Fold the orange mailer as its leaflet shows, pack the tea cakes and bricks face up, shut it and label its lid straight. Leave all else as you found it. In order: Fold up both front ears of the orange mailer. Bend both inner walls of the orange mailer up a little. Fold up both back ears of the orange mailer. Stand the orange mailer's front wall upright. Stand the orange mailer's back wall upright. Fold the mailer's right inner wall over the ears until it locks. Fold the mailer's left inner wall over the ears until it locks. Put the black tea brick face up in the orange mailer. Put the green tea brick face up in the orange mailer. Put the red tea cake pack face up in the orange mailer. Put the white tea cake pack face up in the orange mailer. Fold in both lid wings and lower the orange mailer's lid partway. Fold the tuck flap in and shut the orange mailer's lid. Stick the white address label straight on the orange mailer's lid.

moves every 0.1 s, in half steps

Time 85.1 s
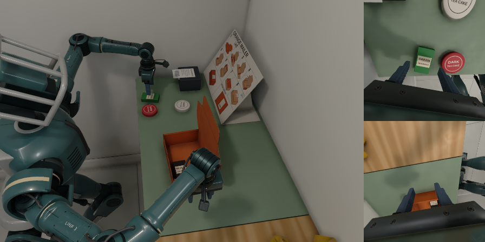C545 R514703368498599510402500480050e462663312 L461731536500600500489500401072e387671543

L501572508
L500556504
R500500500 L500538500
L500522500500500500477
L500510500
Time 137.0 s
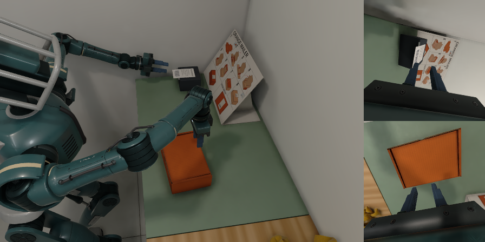C545 R515704427500600500477500597037e472641367 L482716564596526511526403502030e363670543

hold
L510522501500500486500
L521540506503500471500
L529548509504500467500
L533540508503500471500
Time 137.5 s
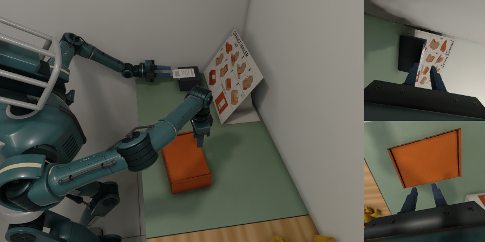C545 R515704428500600500476500597037e472641367 L487724565599508510508400500030e374671544

L537526506502500480500
L539510504501500488470
L529500503
hold
hold
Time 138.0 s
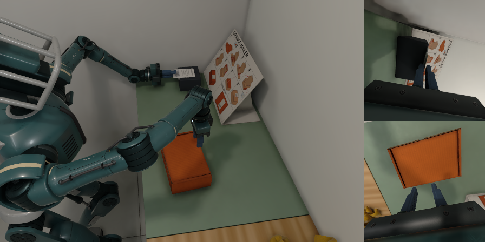C545 R515704428500600500476500597037e472641367 L493726566599500510500400500002e387674544

L498500500
hold
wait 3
L498498500
L496496500
hold
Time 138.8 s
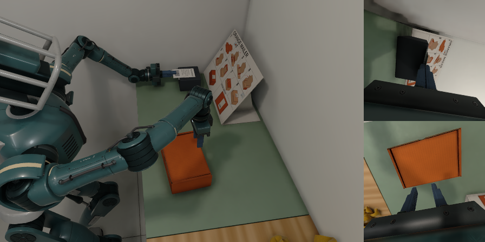C545 R515704427500600500476500597037e472641367 L493726566599500510500400500000e387674544

hold
hold
L488500497
L475494497
L461480496
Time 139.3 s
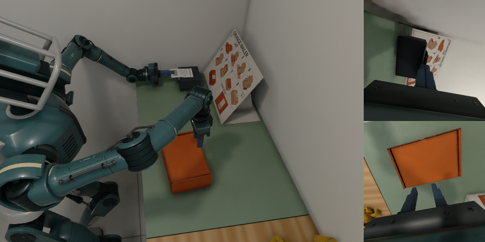C545 R515704428500600500476500597037e472641367 L490725565599500511500400500000e384673544

L454470489
L463460458500498500500
L479462426500498502500
L495468402500498504500
L504478393
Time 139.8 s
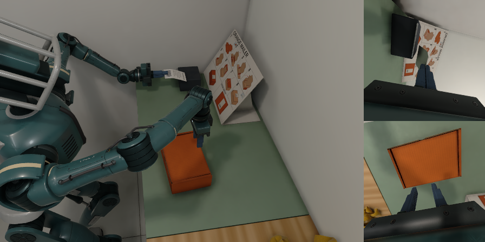C545 R515704427500600500476500597037e472641367 L483716549599502513502400500000e369670544

L509484390500498502500
L509484390500498504500
L509484390500498504500
L509486388500498504500
L511492388498496504500
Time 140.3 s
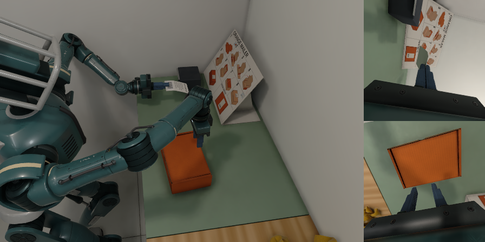C545 R515704428500600500476500597037e472641367 L486712519599505515505400501000e374671544

L509498390e582506498
L509502388500498502500
L511500388500498504500
L509502390498496504500
L509500390498496504500e616524462
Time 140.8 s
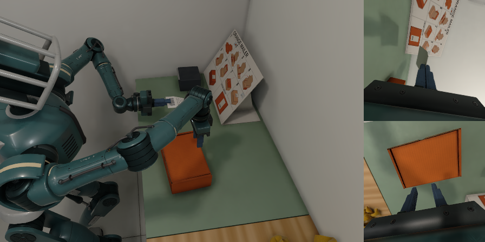C545 R515704428500600500476500597037e472641367 L488712490598508518508400502000e399675541

L509502388e621526448
L511500388500498502500e617530436
L509500390500496502500e602546428
L509500388500496504500e581572420
L507502388498498504500e559590415
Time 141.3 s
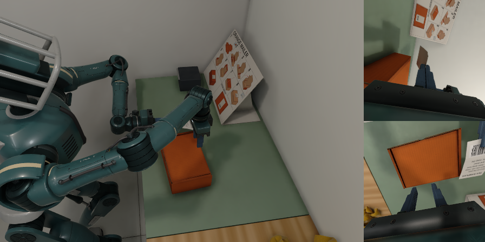C545 R515704427500600500476500597037e472641367 L491712460597511521511401502000e427686524

L507500388498498504500e545596406
L509500388498498502500e536594395
L509500388500498502500e525590386
L509502390500498502500e510584382
L508506396498498502500e497576384
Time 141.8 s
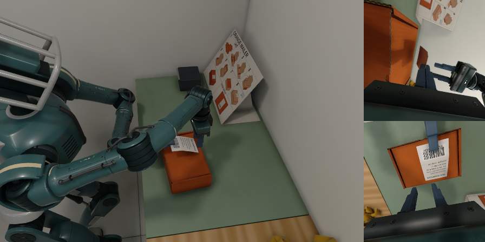C545 R515704428500600500476500597037e472641367 L493712434596514523514401503000e436711496

L505520425498498502500e484562413
L503534455e476546450
R500500500 L502528482e482526482
hold
L500500500
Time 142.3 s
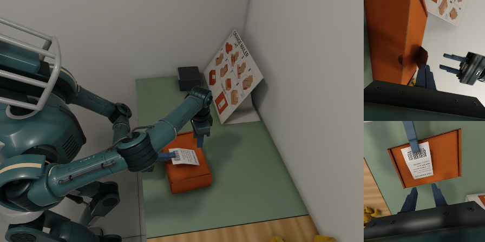C545 R515704427500600500476500597037e472642367 L494718422596515524515401504000e432721483

hold
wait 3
L502502500
hold
hold
hold
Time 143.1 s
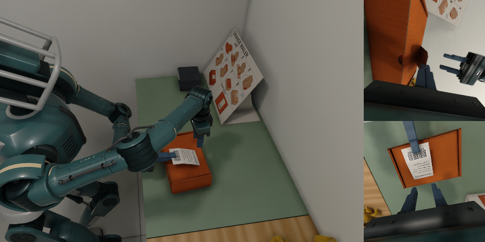C545 R515704427500600500476500597037e472641367 L494718422596515524515401504000e432721483

L505498505500498500500
L511498509e492508499
L511502509500498500500e486514498
L507508507500498500500e484514498
L500512504e483516496
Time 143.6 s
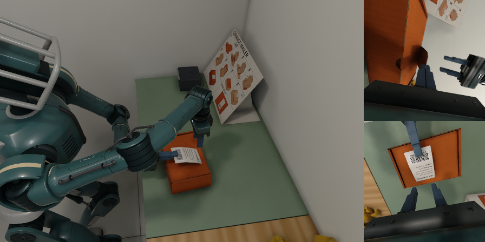C545 R515704427500600500476500597037e472641367 L496718424596515525515401504000e430723483

L494520499e479520496
L494522497e479520494
L494520499e479516496
L496512500e488510497
hold
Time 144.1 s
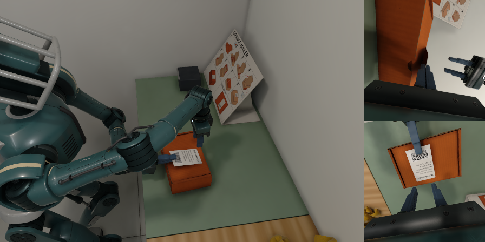C545 R515704427500600500476500597037e472641367 L494723424595515526515401504000e425727482

hold
hold
R498528500 L500502498
R496558498 L498504498500502500500
R494574499
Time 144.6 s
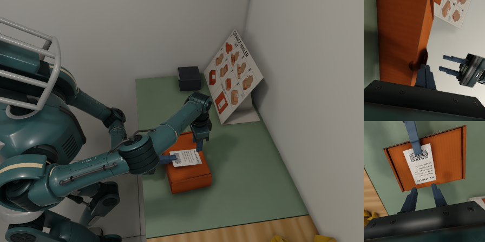C545 R514712427500600500477500597037e473644366 L494723424596515525515401504000e425728482

R494572499500498500500
R494566501e507524505
R496558500
R498544500 L500500500
R500534498
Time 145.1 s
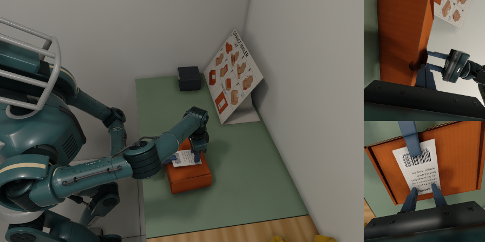C545 R513727427500600500476500597037e475650367 L494723424596515525515401504000e425728482

R500518500
hold
hold
L500498500
L500494500500500500513
